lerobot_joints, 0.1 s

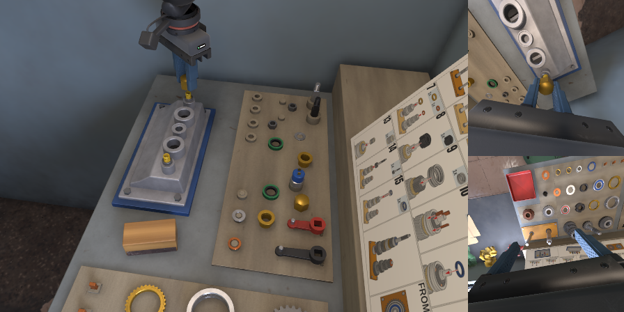R joints 108 43 -88 117 -72 96 -104, 633 -105 400, 0 0 -100, 0 100 0, 110. L joints 79 92 -86 105 88 -82 58, 586 716 130, 0 0 -100, -71 70 0, 25. Torso joints 667. Base. Camera 710 112 601, -2 65 -76, 100 6 2
{"right_j1.pos": 108.4, "right_j2.pos": 42.6, "right_j3.pos": -88.1, "right_j4.pos": 117.5, "right_j5.pos": -71.5, "right_j6.pos": 96.3, "right_j7.pos": -103.8, "right_grip.pos": 100, "left_j1.pos": 78.8, "left_j2.pos": 92.1, "left_j3.pos": -86.3, "left_j4.pos": 104.5, "left_j5.pos": 88.4, "left_j6.pos": -82.4, "left_j7.pos": 57.8, "left_grip.pos": 23, "t1.pos": 666.8, "forward.pos": 0.0, "left.pos": 0.0, "turn_left.pos": 0.0}

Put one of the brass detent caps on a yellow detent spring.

{"right_j1.pos": 108.4, "right_j2.pos": 42.6, "right_j3.pos": -88.0, "right_j4.pos": 117.5, "right_j5.pos": -71.5, "right_j6.pos": 96.3, "right_j7.pos": -103.8, "right_grip.pos": 100, "left_j1.pos": 78.6, "left_j2.pos": 92.1, "left_j3.pos": -86.4, "left_j4.pos": 104.5, "left_j5.pos": 88.3, "left_j6.pos": -82.1, "left_j7.pos": 57.9, "left_grip.pos": 0, "t1.pos": 666.7, "forward.pos": 0.0, "left.pos": 0.0, "turn_left.pos": 0.0}
